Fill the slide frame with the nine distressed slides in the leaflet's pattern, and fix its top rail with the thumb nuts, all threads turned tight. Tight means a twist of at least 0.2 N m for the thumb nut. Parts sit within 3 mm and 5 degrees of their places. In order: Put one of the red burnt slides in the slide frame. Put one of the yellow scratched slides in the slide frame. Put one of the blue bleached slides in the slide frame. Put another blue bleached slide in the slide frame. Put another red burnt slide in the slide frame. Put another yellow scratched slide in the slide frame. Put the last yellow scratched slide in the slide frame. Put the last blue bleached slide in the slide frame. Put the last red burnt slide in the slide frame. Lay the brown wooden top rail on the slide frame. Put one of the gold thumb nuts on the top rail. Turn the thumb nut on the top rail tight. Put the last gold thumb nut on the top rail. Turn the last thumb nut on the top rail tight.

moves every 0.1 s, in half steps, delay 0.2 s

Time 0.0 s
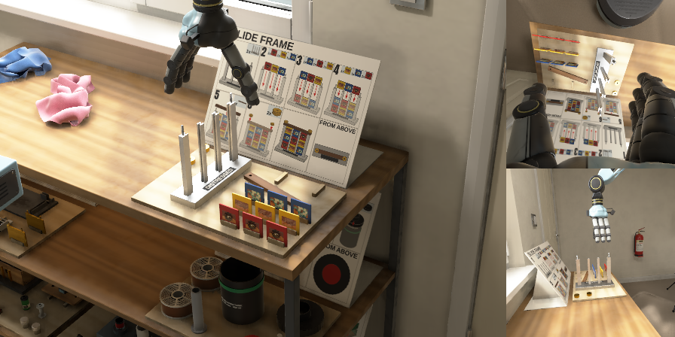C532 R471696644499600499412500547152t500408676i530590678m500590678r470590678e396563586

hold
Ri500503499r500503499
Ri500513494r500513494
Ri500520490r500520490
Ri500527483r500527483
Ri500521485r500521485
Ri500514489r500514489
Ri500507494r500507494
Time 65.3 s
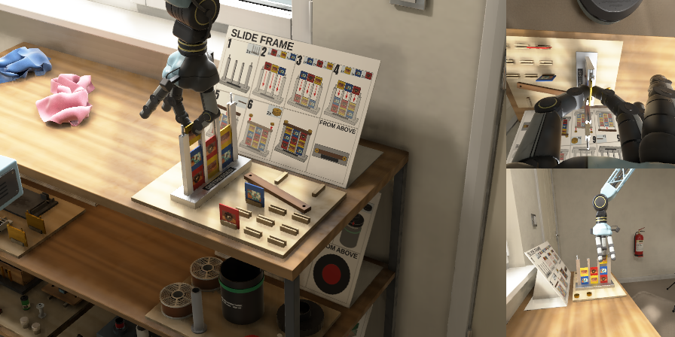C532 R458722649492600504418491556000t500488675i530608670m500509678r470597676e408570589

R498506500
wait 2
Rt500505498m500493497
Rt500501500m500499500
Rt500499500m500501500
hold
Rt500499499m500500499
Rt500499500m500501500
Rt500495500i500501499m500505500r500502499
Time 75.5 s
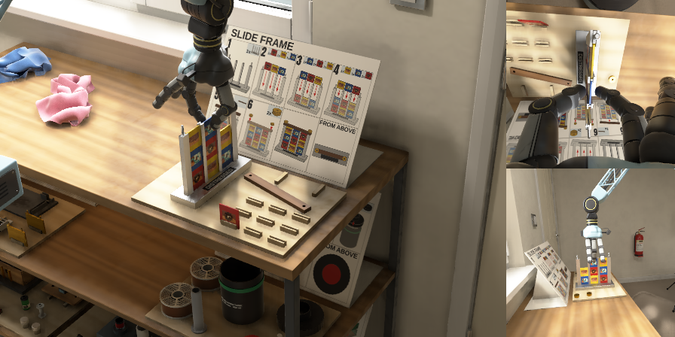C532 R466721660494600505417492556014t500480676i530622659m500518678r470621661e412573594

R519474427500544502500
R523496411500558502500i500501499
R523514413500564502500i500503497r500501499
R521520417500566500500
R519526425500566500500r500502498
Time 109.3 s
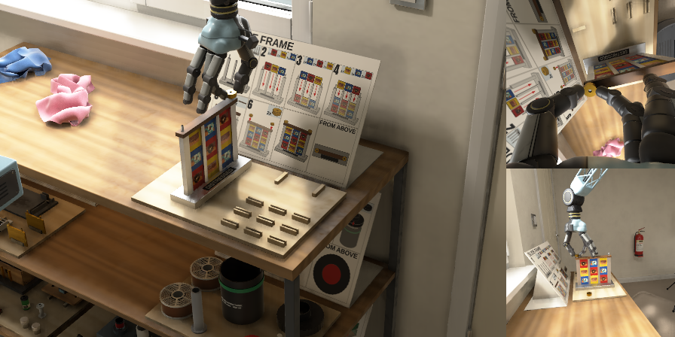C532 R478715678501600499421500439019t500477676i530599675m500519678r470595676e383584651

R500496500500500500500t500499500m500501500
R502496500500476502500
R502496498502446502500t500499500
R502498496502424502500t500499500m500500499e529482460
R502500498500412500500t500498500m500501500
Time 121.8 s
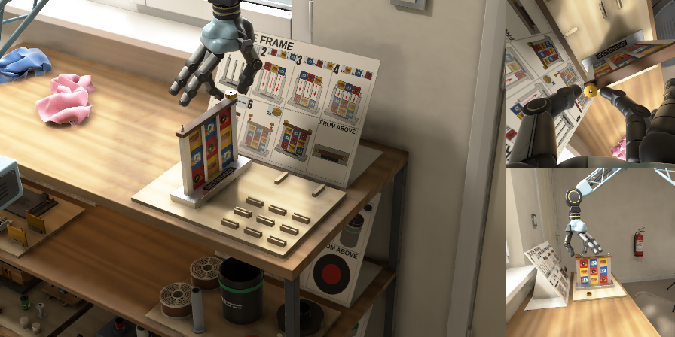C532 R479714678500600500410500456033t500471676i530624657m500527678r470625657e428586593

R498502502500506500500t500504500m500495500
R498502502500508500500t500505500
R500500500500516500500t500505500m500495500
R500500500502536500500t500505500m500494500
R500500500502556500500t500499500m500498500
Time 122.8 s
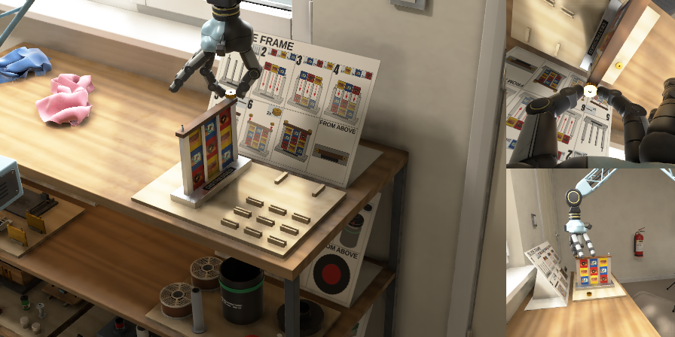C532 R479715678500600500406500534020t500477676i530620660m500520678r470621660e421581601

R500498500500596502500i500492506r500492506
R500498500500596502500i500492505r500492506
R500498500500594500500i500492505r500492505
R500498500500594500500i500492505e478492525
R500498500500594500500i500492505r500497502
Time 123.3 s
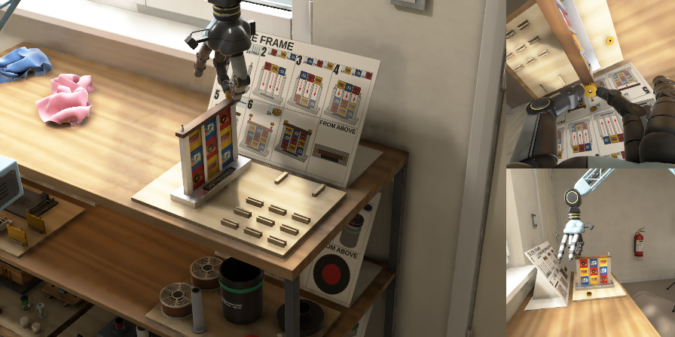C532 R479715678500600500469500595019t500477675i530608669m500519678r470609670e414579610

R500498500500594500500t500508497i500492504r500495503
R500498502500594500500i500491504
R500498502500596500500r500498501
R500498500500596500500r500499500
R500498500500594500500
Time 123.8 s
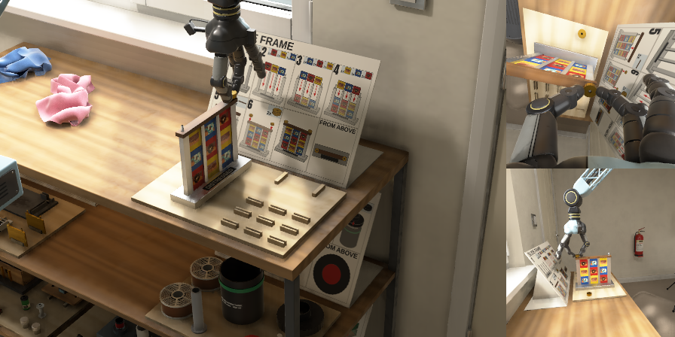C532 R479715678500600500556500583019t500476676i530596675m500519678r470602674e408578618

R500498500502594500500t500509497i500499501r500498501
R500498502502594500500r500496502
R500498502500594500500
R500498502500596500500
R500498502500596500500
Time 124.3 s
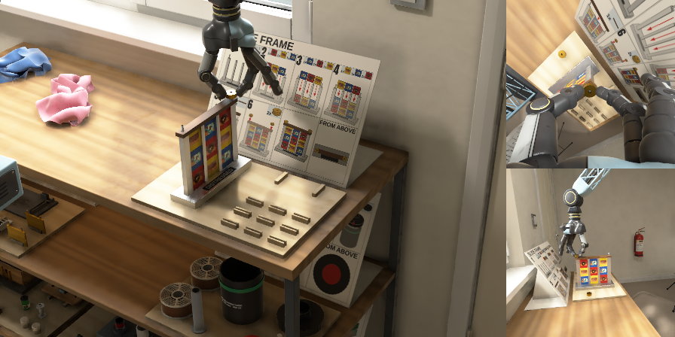C532 R479715678500600500600500507019t500476676i530595676m500519678r470599675e401577626

R500498500500594500500r500498501
R502498502500594500500
R500496502500594500500e480504525
R500498502500594500500
R502498500502594500500
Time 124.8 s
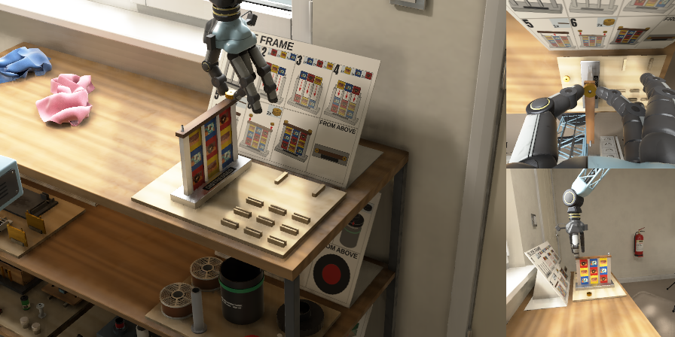C532 R479715678500600500567500426019t500477675i530594676m500519678r470597676e396579634

R502498502502596500500
R502498500500596500500
R502498500500594500500
R500498500500594500500
R502498500500592500500
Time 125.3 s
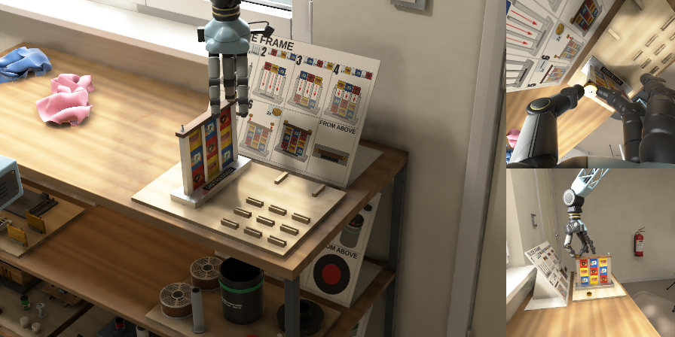C532 R479715678500600500483500401019t500477675i530594676m500520678r470596676e389581643

R502498500500582500500
R500498500500564500500
R500498500500534500500
R502498500500510500500
hold
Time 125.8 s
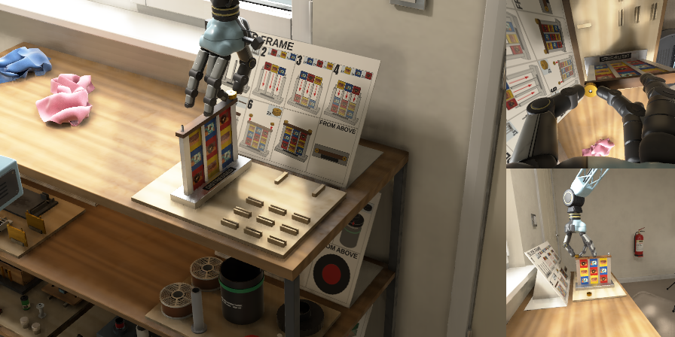C532 R479715678500600500426500432019t500478675i530594676m500520678r470596676e385584650

hold
R500496500500502500500t500505499m500491497
Rt500501499m500497499
R500492498500476500500t500499500m500501500
R502490498500444500500
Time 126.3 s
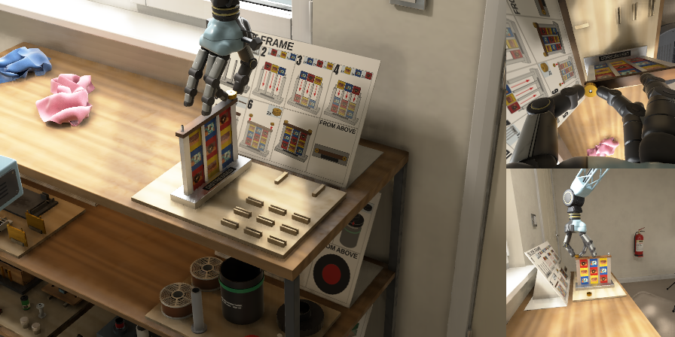C532 R479715678500600500425500434020t500477676i530594676m500521678r470596676e385584650

R502494498498422500500t500499500m500501500
R500500500498410498500t500498500
R500500502500406500500t500496500m500503500
R500498498500406500500t500496500i500511494m500505499r500511494
R502500498500406500500t500496500i500519489r500517490
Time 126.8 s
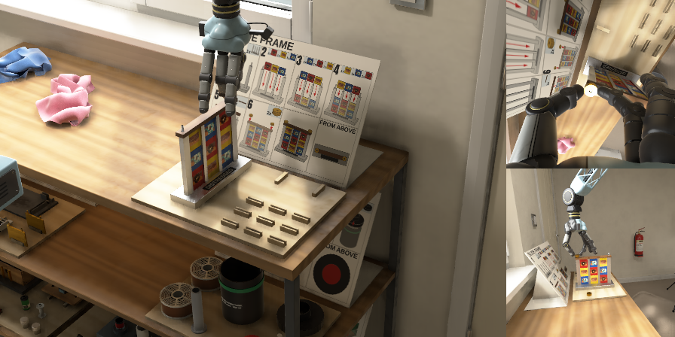C532 R479714678500600500488500401024t500475675i530594676m500523678r470596676e389581643

R498500500500406500500i500520488m500503500r500520487
R500500500500406500500i500518488r500515490
R500500500500406500500i500513491r500512491
R500500500500406500500i500508494r500507494
R500500500500406500500i500504497r500504496
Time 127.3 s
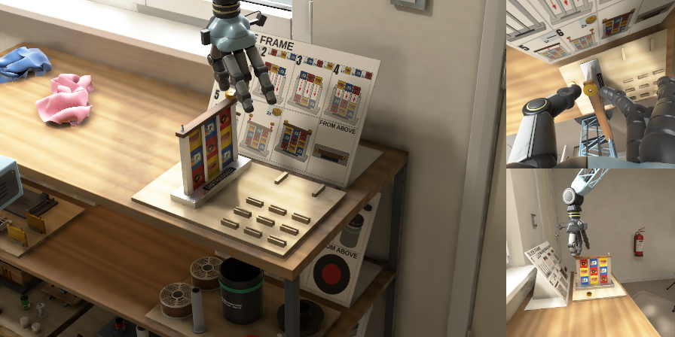C532 R479714678500600500570500429033t500471676i530620661m500527678r470620661e395578634

R500500500500406500500r500503497
R500500500500406500500r500503497e524496463
R500498500500406500500i500501499
R502498500500408500500
R500500502500408500500r500503497
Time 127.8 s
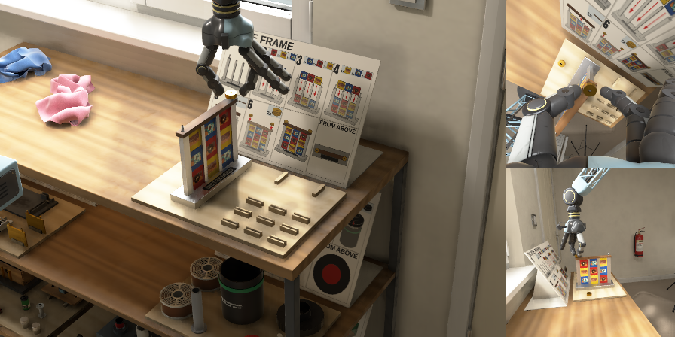C532 R479714678500600500599500511033t500471676i530623658m500527678r470620661e401577625

R498502500500406500500
R498500498500406500500i500502498r500503497
R500500500500406500500r500503497
R500500500500406500500r500503497
R500500500500406500500r500503497
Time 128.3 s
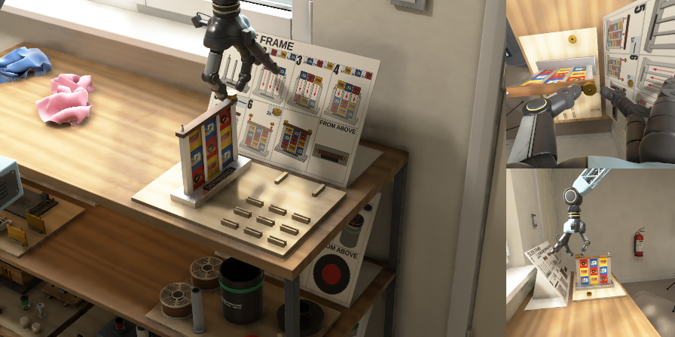C532 R479714678500600500553500585033t500471676i530623659m500527678r470618662e407577618

R500500500500406498500r500503497
R500500500500406498500
R498500500500406500500r500505496
R500500498500406500500
R500500500500406500500r500506495e528510466
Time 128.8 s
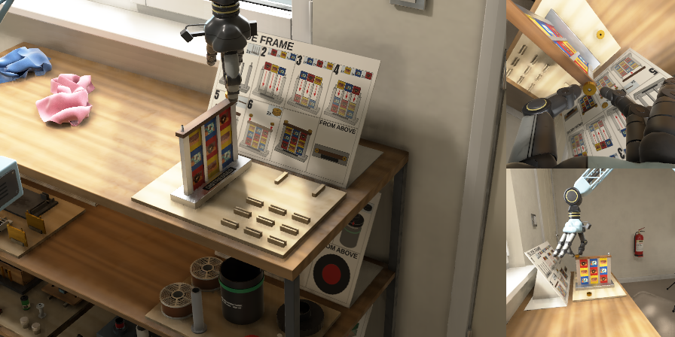C532 R479714678500600500466500594033t500471676i530623659m500527678r470616664e413578610

R498500500498406500500r500505496
R500500498498408500500r500504496
R500500500500408500500
R500500500502406500500
R500500498500406500500
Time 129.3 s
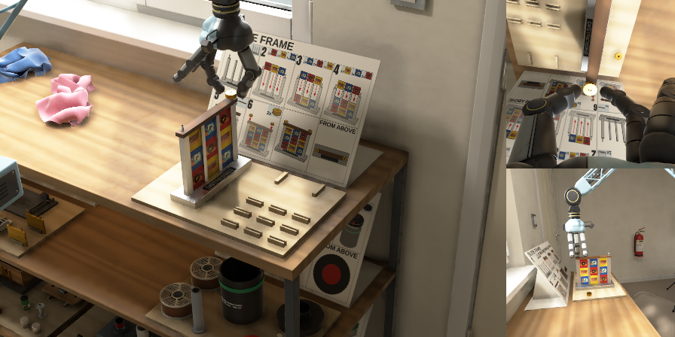C532 R479714678500600500405500532033t500471676i530623659m500527678r470623658e420581601

R500500498500406500500
R500502500500416500500
R500506500500428500500
R500506500500454500500e519514481
R498502500
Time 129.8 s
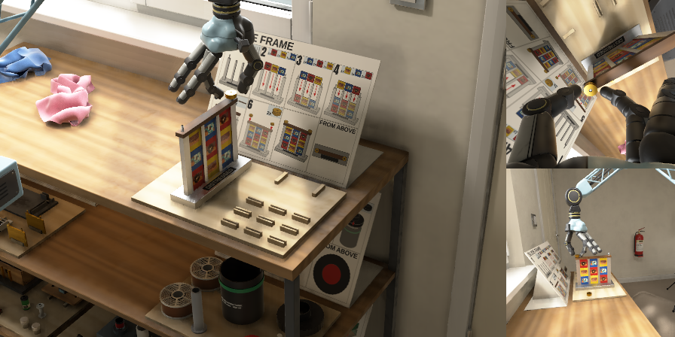C532 R479714678500600500412500452033t500471676i530623659m500527678r470624657e427586594

hold
hold
R500502500500502500500i500502498m500499500
R502502500500506500500t500504500m500495500
R500500500500510500500
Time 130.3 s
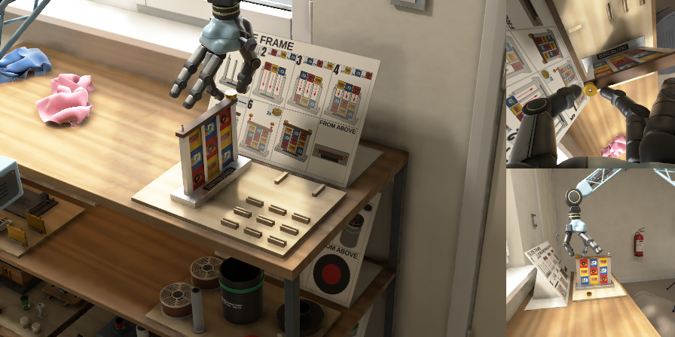C532 R479715678500600500416500446032t500471676i530623659m500527678r470624657e429587593

R500500500502516500500t500504500m500495500
R500500500502536500500t500504500m500495500
R500500500500558500500t500504500m500495500
R498500502498578500500t500504501m500500499
R500500500500590500500t500502499i500502498m500495498r500499501
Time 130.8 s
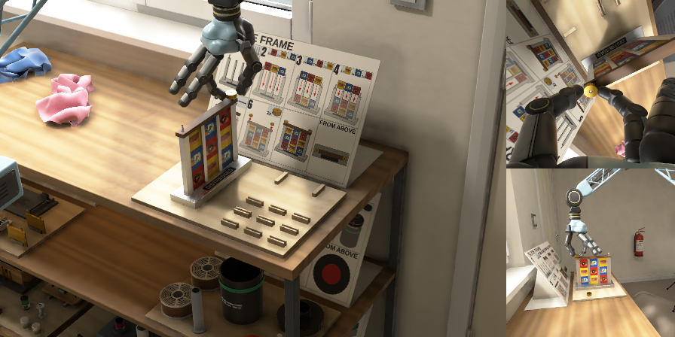C532 R479715678500600501404500472022t500476676i530622659m500522679r470624657e426585595

R500498500500594500500t500505498i500499501m500491497r500495505
R500498500500594500500t500507497i500495504m500486496r500493506
R500498502500594500500i500492506r500493506
R500498500500594500500t500508497i500491507r500492506
R502498500500594500500t500509497i500492506r500492506
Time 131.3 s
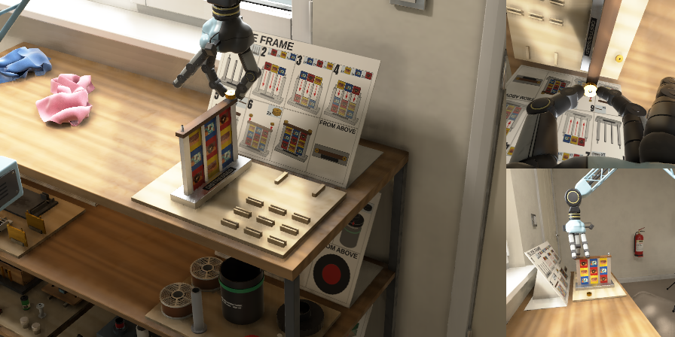C532 R479715678500600500418500557019t500477676i530617664m500519678r470618662e419581604

R500498500500594500500i500492505r500492506
R500498500500594500500i500496503r500492505
R500498500500594500500i500497502r500493505
R500498500500594500500i500496502r500495503
R500498500500594500500i500499500r500496502e482496525
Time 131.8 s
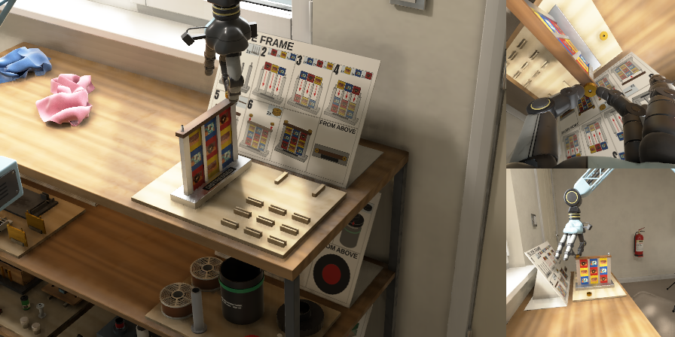C532 R479715678500600500493500600019t500477676i530608670m500519678r470607671e412578613

R502498500500596500500i500499501r500500499
R502498500500596500500i500496502r500498501
R500498502500594500500i500496502r500496502
R500498502502594500500i500499500r500494503
R500498500502594500500i500498501r500496502
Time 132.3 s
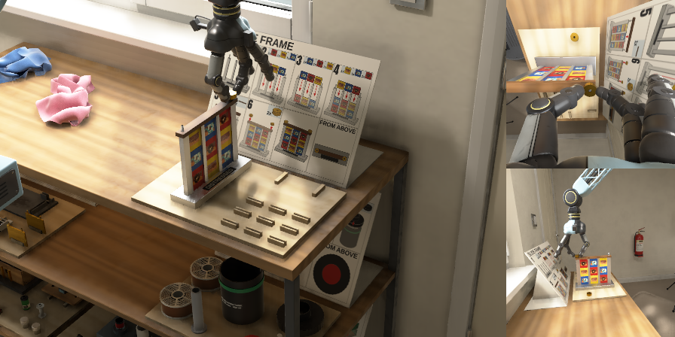C532 R479715678500600499575500567019t500477676i530602674m500519678r470602673e406577621

R500498500500594500500i500497501r500497501
R500498502500594500500i500496502r500497501
R500498502500594500500
R500498500500594500500i500496501r500498501
R502498502500594500500
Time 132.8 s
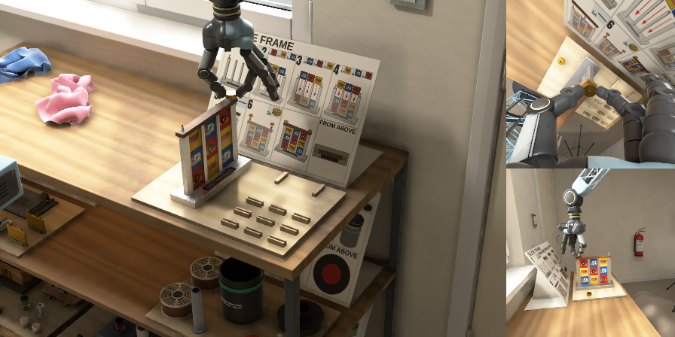C532 R479715678500600500599500483019t500476676i530599675m500519678r470596676e400578629

R502498502500594500500
R500498502502594500500
R500498500502594500500
R502498500500596500500
R502500500500596500500
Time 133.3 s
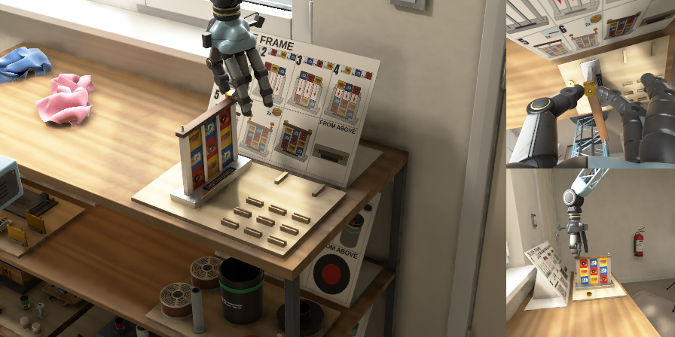C532 R479715678499600501548501412019t500477676i530595676m500519678r470595676e394579637

R500500500500594500500
R500498500500594500500
R502500500500594500500e480512529
R502500500500594500500
R500498500500586500500
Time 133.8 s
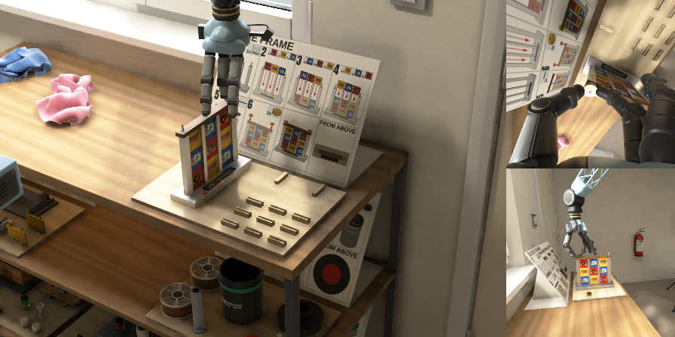C532 R479715678500600501460500408019t500477676i530595676m500520678r470595676e387582646

R500498500500572500500
R502500500500544500500
R502500500500516500500
hold
hold
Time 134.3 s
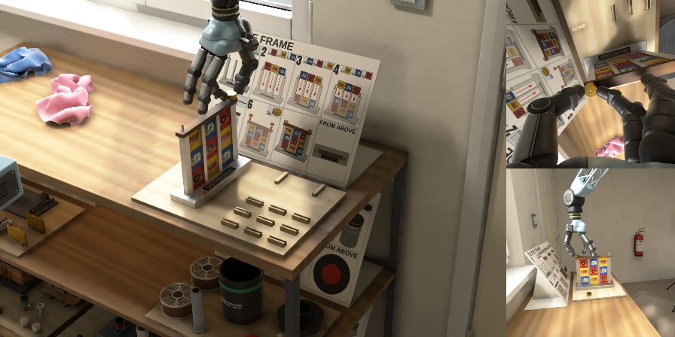C532 R479715678500600501419500442019t500478675i530595676m500520678r470595676e384585651

R500498500500502500500t500505498m500492497
R500496498t500501500m500499500
R500494498500476500500t500499500m500501500
R500492500498446500500
R500494498498424500500t500499500m500501500
R500500500500412500500t500498500m500501500
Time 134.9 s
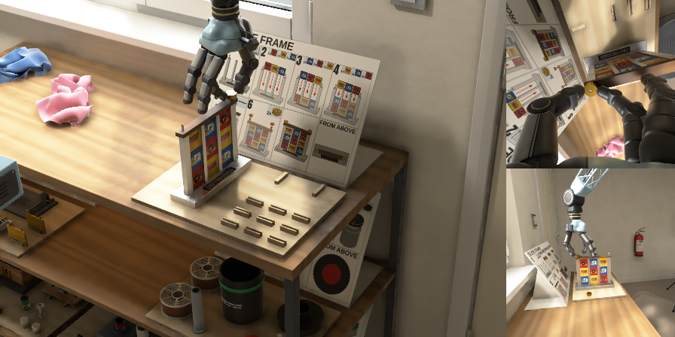C532 R479714678500600500426500433021t500477676i530595676m500522679r470595676e384583649

R502500498500408500500t500495500i500502499m500504500r500502499
R502500500500406500500t500494500i500513493m500506499r500514492
R500500500500406500500t500496500i500520489m500505499r500519489
R500500500500408500500i500517490m500502500r500520488
R500498500500408500500t500499500i500513491r500516489
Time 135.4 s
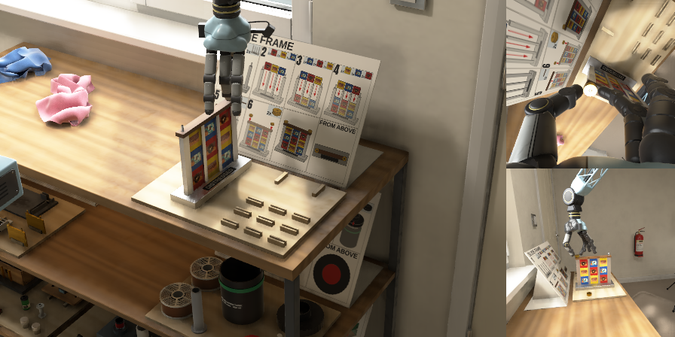C532 R479714678500600500502500400030t500472676i530602672m500526678r470602672e391580640

R500498500500406500500i500511492r500510492
R500500500500408500500i500509493r500505495
R500500500500408498500r500504496
R500500500500408498500r500503497
R500500500500408500500i500503497r500503497
